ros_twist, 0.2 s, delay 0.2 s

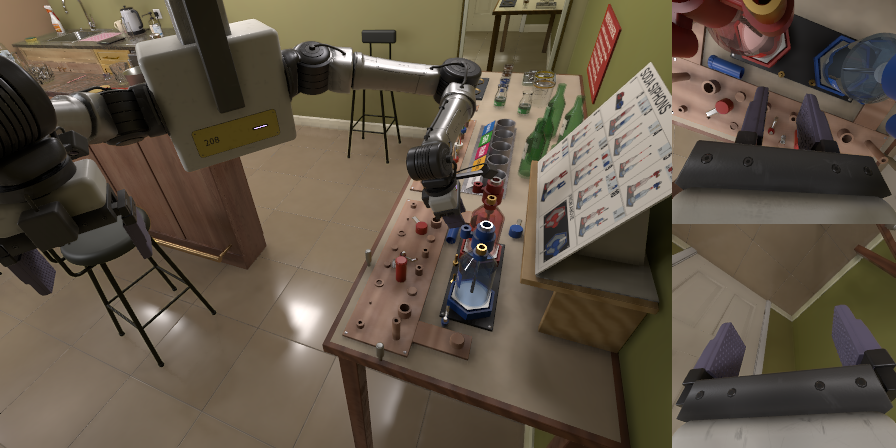R 567 -253 485, 0 0 -100, 0 100 0, 94. L 463 382 190, 15 40 -91, 76 -63 -15, 33. Base. Camera 957 -108 751, -71 27 -65, 43 89 -10

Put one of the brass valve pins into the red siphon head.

right_twist: {linear: {x: 0.000, y: 0.000, z: 0.000}, angular: {x: 0.00, y: 0.00, z: 0.00}}
right_gripper: {position: 0.094}
left_twist: {linear: {x: -0.020, y: 0.022, z: -0.183}, angular: {x: 0.24, y: -0.43, z: 0.49}}
left_gripper: {position: 0.033}
cmd_vel: {linear: {x: 0.000, y: 0.000}, angular: {z: 0.00}}
